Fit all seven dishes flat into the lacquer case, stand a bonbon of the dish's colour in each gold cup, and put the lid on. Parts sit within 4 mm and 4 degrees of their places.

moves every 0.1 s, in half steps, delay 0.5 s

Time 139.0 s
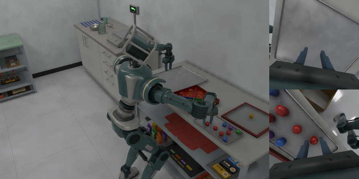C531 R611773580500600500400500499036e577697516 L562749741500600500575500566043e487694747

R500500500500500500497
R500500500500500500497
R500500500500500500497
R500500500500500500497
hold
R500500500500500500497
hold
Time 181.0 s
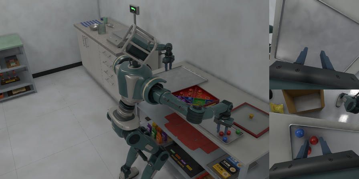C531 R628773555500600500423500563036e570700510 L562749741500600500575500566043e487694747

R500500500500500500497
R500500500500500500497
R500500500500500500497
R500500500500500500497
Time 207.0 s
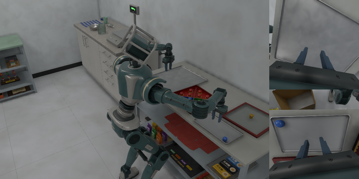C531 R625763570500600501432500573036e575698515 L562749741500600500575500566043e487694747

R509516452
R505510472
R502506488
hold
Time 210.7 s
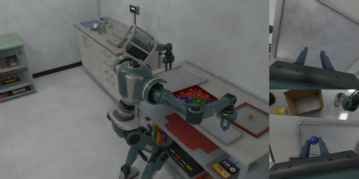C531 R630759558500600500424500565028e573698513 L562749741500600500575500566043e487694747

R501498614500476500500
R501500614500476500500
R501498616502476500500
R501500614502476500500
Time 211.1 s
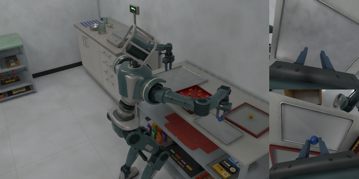C531 R630759578500600500415500553028e582695522 L562749741500600500575500566043e487695747

R501500614500476498500
R501502612500478500500
R501504608502478500500e517500601
R499512592502480500500
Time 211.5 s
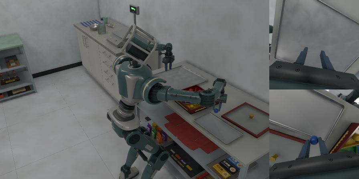C531 R630759605499600499407500536028e595692543 L562749741500600500575500566043e487695747

R500518574500484498500
R501516550500490498500
R501512530500494500500
R502504514
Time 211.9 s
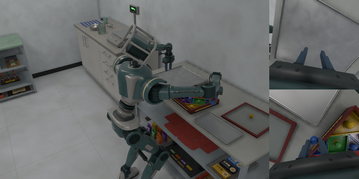C531 R630759629499600500402499520028e600692564 L562749741500600500575500566043e487695747

hold
R500500500502500498500
hold
R500500498500500500500
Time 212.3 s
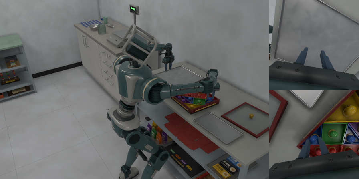C531 R630762642500600499400500510028e600694576 L562749741500600500575500566043e487695747

hold
hold
R500510502
R500520502
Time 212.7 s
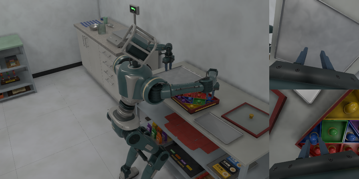C531 R630762644500600500400500509028e600694576 L562749741500600500575500566043e487695747

R500528502
R500528500
R500522500
R500516500
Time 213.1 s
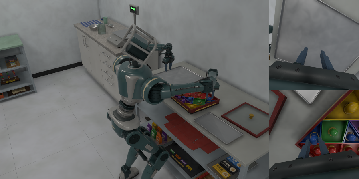C531 R630762643500600500400500509028e600694576 L562749741500600500575500566043e487695747

R500512502
R500510500
hold
hold
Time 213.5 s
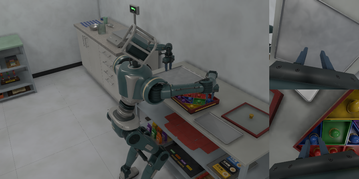C531 R630768644500600500400500509028e601697577 L562749741500600500575500566043e487695747

hold
R500500500500500500508
hold
hold
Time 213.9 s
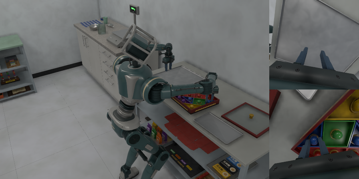C531 R630770644500600500400500509028e601698577 L562749741500600500575500566043e487695747

hold
R500492502
R500478502
R508466494500504498506
R523460481500514496500
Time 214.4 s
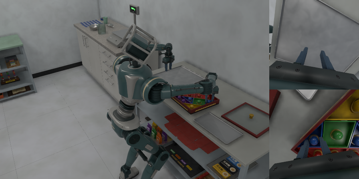C531 R630770644500600500400500509036e601698577 L562749741500600500575500566043e487695747

R543468463502526492500
R564482446504540488500
R578496432504550484500
R584498428507552482500
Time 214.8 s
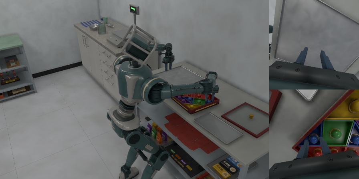C531 R631766644500600500400500510039e601696577 L562749741500600500575500566043e487695747

R584498428509552482500
R582498428510552484500e499498470
R582498428510552484500
R584496428512552484500
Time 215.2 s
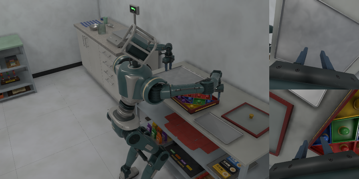C531 R643762634508600501407507536042e601694570 L562749741500600500575500566043e487695747

R582498430514550484500
R582498428517550482500
R580500430516548484500
R580504432516548484500
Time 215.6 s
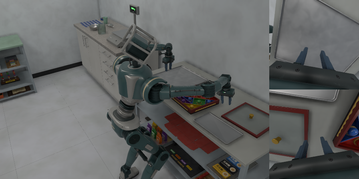C531 R658762621518598503425512565042e600694564 L562749741500600500575500566043e487695747

R572510440516542486500
R557514450514536488500
R543514463512526490500
R527512479508516494500
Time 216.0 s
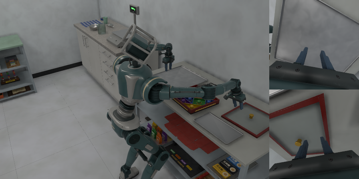C531 R675761606531595504455511589042e600696560 L562749741500600500575500566043e487695747

R514508488504508496500
hold
R502500498
hold
